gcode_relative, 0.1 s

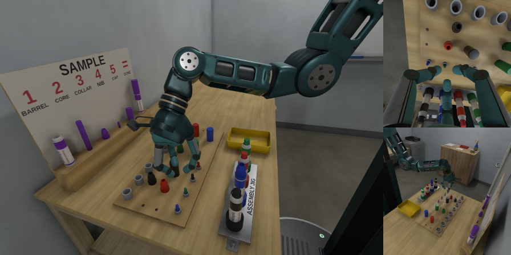R 468 217 93, -1 -1 -100, -32 -95 1, 27, tips 0 -22 152, 19 11 153, -19 11 153. Base. Camera 289 520 406, 35 -79 -50, -93 -36 -6

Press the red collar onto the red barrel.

G91 G1 X11.9 Y1.3 Z-8.5 A0.0 B0.0 C0.0 S27.7
